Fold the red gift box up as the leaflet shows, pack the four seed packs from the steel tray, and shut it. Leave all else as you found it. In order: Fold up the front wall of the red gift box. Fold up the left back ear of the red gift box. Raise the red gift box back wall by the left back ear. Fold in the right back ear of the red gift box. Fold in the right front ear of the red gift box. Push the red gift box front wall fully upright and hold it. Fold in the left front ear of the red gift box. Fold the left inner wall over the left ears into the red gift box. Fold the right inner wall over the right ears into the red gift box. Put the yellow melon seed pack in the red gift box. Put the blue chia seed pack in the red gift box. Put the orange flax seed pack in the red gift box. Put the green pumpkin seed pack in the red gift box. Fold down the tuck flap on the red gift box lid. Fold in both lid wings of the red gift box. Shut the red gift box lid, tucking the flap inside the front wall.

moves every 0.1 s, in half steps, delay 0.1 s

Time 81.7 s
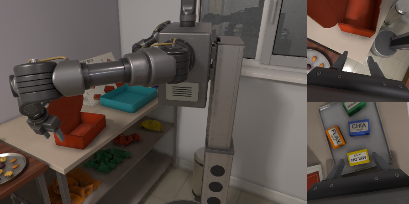C523 R487649676517593533590499456083e523547651 L398630462511591539596501472060e429545391

hold
L502498499
R502498501 L505496497
L507496498
hold
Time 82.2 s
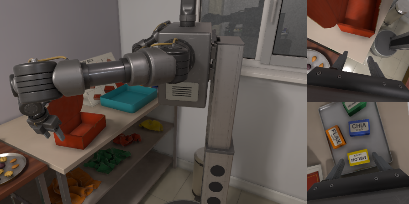C523 R487649676517593533590499456083e523547651 L398630462511591539596501472060e429545390

hold
L500500500
hold
R501502498
R501512498498498501500
R498524499497498503500
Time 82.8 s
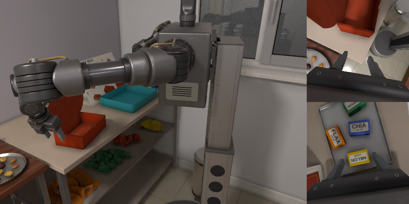C523 R487649676517593533590499456083e523547651 L399630462511591539596501472060e430545390

R499532502e504524499
R500532500499500502484
R502522501500500500500
hold
R499502498
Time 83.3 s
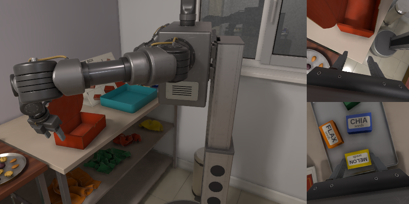C523 R487655676515593532590500457069e523552651 L399630462511591539596501472060e430544390

hold
hold
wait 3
R500490500
R500472500500496500500
R498428499500480500500
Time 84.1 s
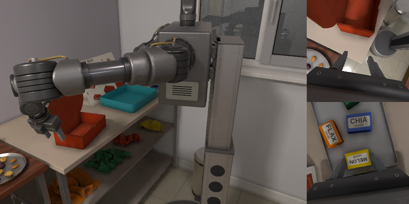C523 R487655676515593532590500457069e523552651 L399630462511591539596501472060e430544390

R494394490500464500500
R475400456500454500500
R452432418500452500500
R433466395500452500500e458480493
R425488386501452498500
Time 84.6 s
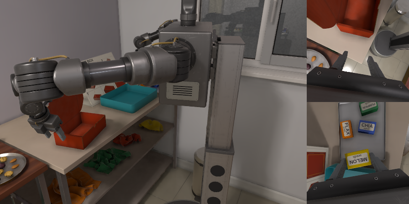C523 R482635668505594535599500486069e531544653 L399630462510591539596501472060e430544390

R426498384501452498500
R430500385500454500500
R432500384498454499500e412488472
R431500382498452499500e399474460
R428498383500454500500e401476454 Le498494501
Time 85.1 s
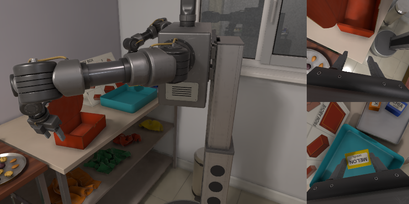C523 R464634638491593534596500528069e511541648 L399630462511591539596501472060e430545390

R428498385500454500500e407488452
R428498385498454499500e414496450
R430500385498452499500e416498444
R432498386500454500500e419498439
R430498385499454502500e424500436
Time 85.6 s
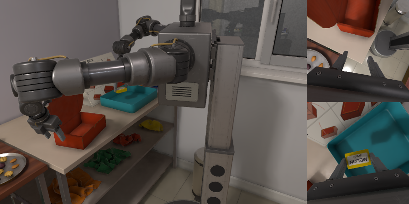C523 R445633608478594527576499565069e487538634 L399630462511591539596501472060e430544390

R428498385499454502500
R428496385500452500500
R430498383500454500500
R433498382498456499500
R440498380498468501500e442504416
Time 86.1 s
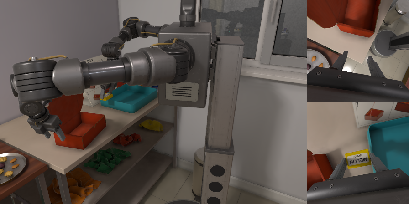C523 R427633579469594516543499590069e468539616 L399630462511591539596501472060e430544390

R443498376499482502500e441498399
R448498372500492500500
R452498371
R458500374
R456500372499500502500
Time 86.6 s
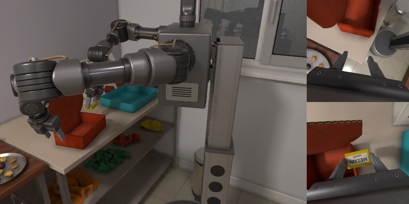C523 R412633547467594511528499596069e454540590 L399630461511591539596501472060e430544390

R456498374
R458502374
R460516379e494520370
R465530393e504534381 Le500500500
R479524434e506532427
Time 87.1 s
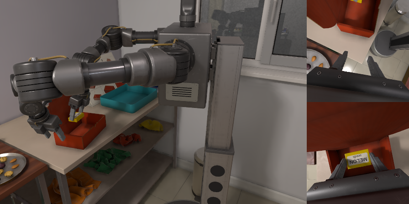C523 R401634514467594511529499596069e449544557 L399630461511591539596501472060e430544390

hold
hold
R500498506
R499504502
R498532501
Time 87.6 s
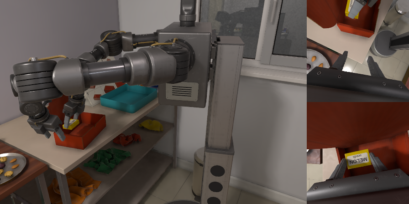C523 R399637506466594510528500596069e449548547 L399630462511591539596501472060e430544390

R498562506
R500574506
R501566504
R499550502
R500532500
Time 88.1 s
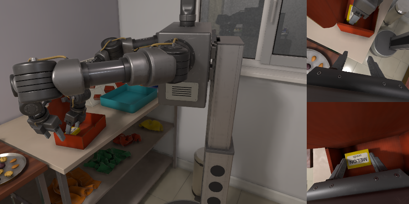C523 R398651507466594511528499596069e450558546 L399630462511591539596501472060e430544390

R502518499
R501508498500500500508
R500502500
hold
hold
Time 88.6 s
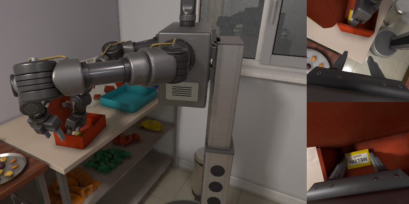C523 R398656507466594511528499596077e451562544 L399630462511591539596501472060e430544390

hold
R500488500
R500472500
R499446502
R502426501
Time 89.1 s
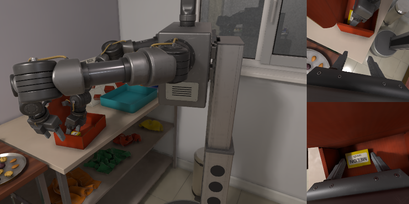C523 R398653507466594511529499596077e451560545 L399630461511591539596501472060e430544390

R502416501
R509422507500502500500
R544452535500514500500e494458544
R582478564500526500500e495456563 Le502500501
R605496585500532500500e500440560
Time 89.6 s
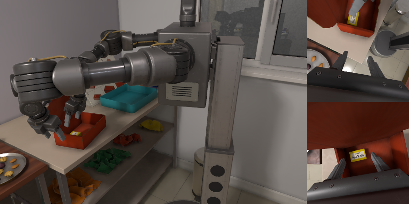C523 R404635511466593512534500594077e449545555 L399630461511591539596501472060e430544390

R613498589501534498500e503434549
R615498587501536498500e506438539
R615498587501536498500e507450535
R614500589501536498500e508456531
R613500589501536496500e507470527
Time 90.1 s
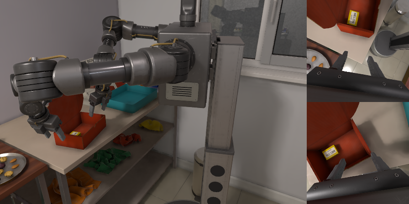C523 R432634533471593521560501580077e450530566 L399630461511591539596501472060e430544390

R610498590501536496500
R610498592501536498507
R599500600501536498500
R586502609501536498500e513502566
R570504623501536498500e523500589
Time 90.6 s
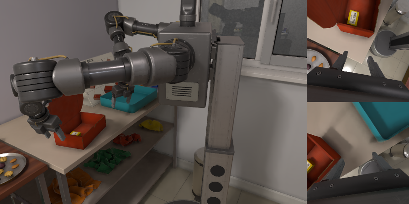C523 R456633554478594528580501560084e451529575 L399630461511591539596501472060e430544390

R554506629501534498500
R547506633501534498500
R544504634501534498500
R540504633502534501500
R540504633502534501500
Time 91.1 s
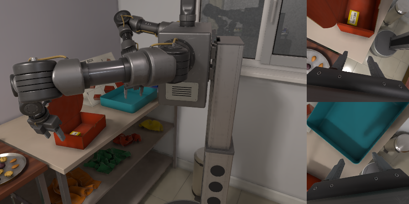C523 R471634587489594533594500533084e463529606 L399630462511591539596501472060e430544390

R540504633502534501500e620496628
R540502633500534500500e641506622
R539502631500534500500e652518610
R540504633500534500500
R540504635500534500500e649530570
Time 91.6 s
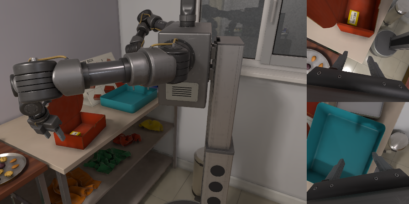C523 R481636624500594535600500500084e504532644 L399630462511591539596501472060e430544390

R541504631502534501500e637532552
R540502633502534501500
R540502633502534501500e598534523
R538504635502534501500
R540504635502534501500e560528508
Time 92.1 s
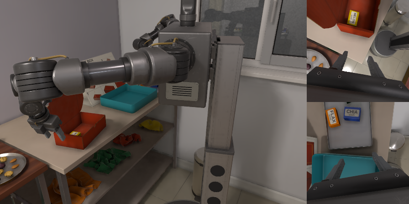C523 R491636655510594533596500473084e529538652 L399630462511591539596501472060e430544390

R538504635502534501500e536520504
R535510628502532501500e512514501
R528536616502524501500e485526500 Le499500502
R525560598502516499500e470538496
R513556558e474532495
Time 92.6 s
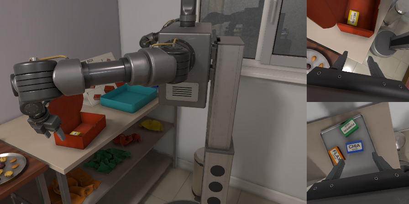C523 R502642691519594529584499446084e535547653 L399630461511591539596501472060e430544390

R501532521e486522498
hold
hold
R497498497
R498502499
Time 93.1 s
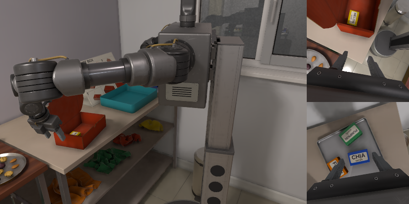C523 R503648696520593529583499445084e534549653 L399630461511591539596501472060e430544390

R498504501
R498514499
R501526498
R501532498
R500532500499500502484
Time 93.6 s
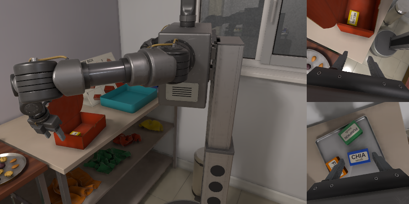C523 R503651696520593530583499445084e532551653 L399630462511591539596501472060e430544390

R498522499
R500512500
hold
hold
hold
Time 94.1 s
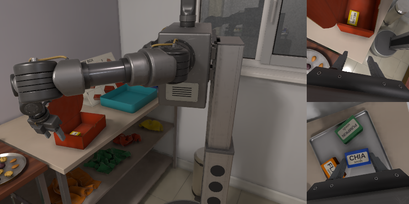C523 R502655696519594529583500445069e531553652 L399630462511591539596501472060e430544390

hold
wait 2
R502490501
R499472498500496500500
R487442480500480500500
R472418457500464500500
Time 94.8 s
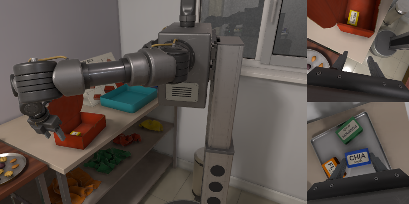C523 R502653696519594529584500446069e532552653 L399630462511591539596501472060e430544390

R456420428500456500500
R439438405500454500500
R430458394501454498500e482482499
R426468393501456498500e461482498
R425480388500456500500e447484496
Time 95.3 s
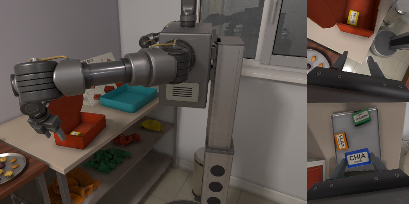C523 R491637677507593535598500479069e539546653 L399630461511591539596501472060e430544390

R429490389500456500500e439492494
R429494387498456499500e428488489
R427498387498456499500
R425500386498456499500
R425500386498456499500e401482469
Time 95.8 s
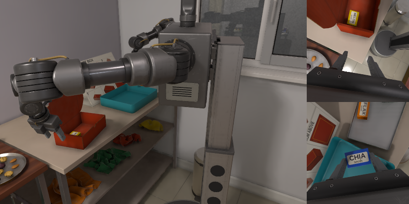C523 R472633648494593535598500518069e522542651 L399630462510591539596501472060e430544390

R427500389500456500500e398476462
R429496389500456500500
R429496387500456500500
R429500387498456499500
R426500391498456499500
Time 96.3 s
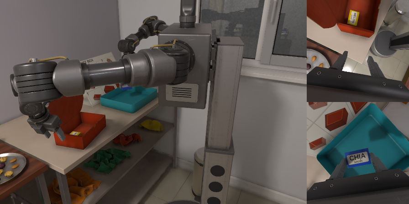C523 R451633616480593530581499558069e492539638 L399630461511591539596501472060e430545390

R426498391500456500500e419496440
R427498387499456502500e420496435
R427498387499456502500e429500435
R429500387498456499500e434504432
R431498390500456500500e440504432
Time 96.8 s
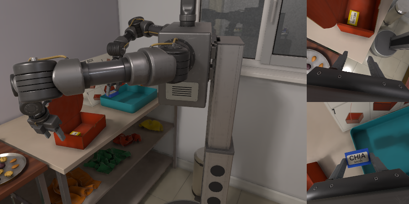C523 R432633588470593519553499585069e472539621 L399630461511591539596501472060e430544390

R432496386499460502500e442504426
R437496383499468502500e440504415
R442498380498482499500e440506403
R446500377500492500500e443506391
R451500377e447506382
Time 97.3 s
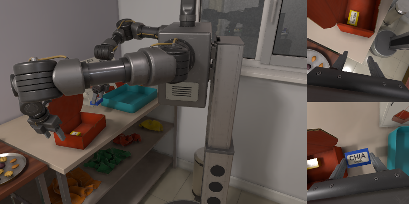C523 R416633558467594510529499596069e457540597 L399630462511591539596501472060e430544390

R455502378e456512380
R458514383e468518383
R465530399 Le500500500
R478522438
R492506477
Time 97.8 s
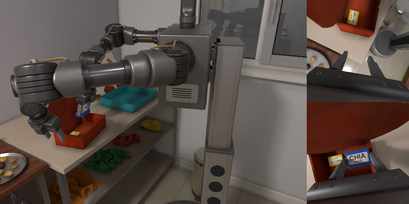C523 R406636531467594511528499596069e450544573 L399630461511591539596501472060e430545390

R501504502
R501500504498500501500
hold
hold
R500532500
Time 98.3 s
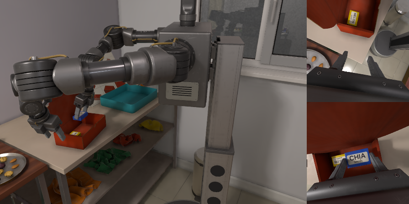C523 R405637528466593510528500596069e449545570 L399630462511591539596501472060e430544390

R499564502
R501578502
R499564502
R502550501
R502532499
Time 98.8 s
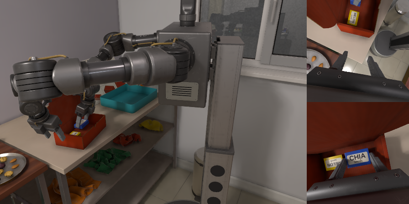C523 R405652528466594510528500596069e450556568 L399630462511591539596501472060e430544390

R501516498
R500508500500500500508
hold
hold
R500500500
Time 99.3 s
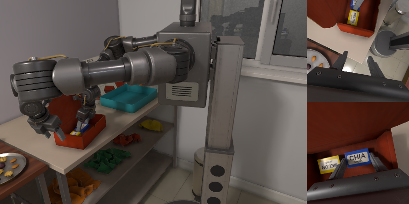C523 R405656528466594510528500596069e450558568 L399630462511591539596501472060e430544390

hold
hold
R500498500
R500488500
R502472501
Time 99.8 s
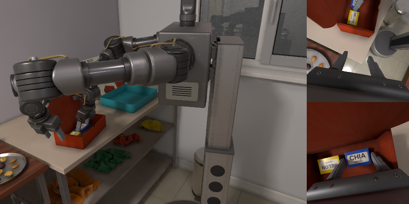C523 R405656528466594510528500596077e450558568 L399630462511591539596501472060e430544390

R502446501
R502426501
R500416500
R507424506
R539448538
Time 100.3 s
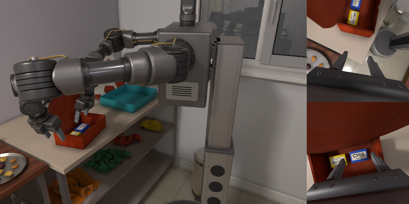C523 R405640528466593510528500596077e449549570 L399630462511591539596501472060e430544390

R577478575
R596494595501498498500
R601496602e532478602
R601496602e538462595
R599498602501498498507e545464593
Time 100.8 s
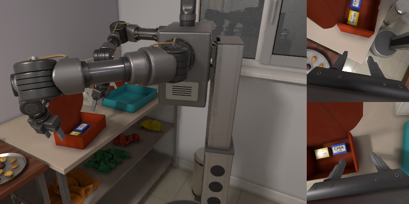C523 R425634548466593510527500596077e454541591 L399630462511591539596501472060e430544390

R589498605
R578500617
R563502627499500498500
R551506632e615508631
R544506634501498498500e630510623
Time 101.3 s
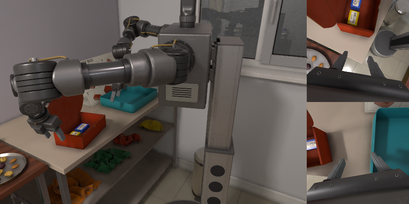C523 R446634581467594509526500596084e478538626 L399630462511591539596501472060e430544390

R539504631e641510607
R540504633e650516595
R539502631500498500500e653514577
R540504633e651516560
R540506633500498500500e642518543
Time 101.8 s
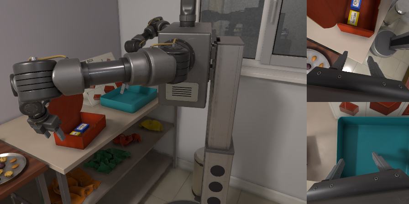C523 R454635611467594509525500597084e508540646 L399630461511591539596501472060e430544390

R538504633e627516529
R538504633500498500500e614512517
R539502631
R539502631
R540504633502498499500
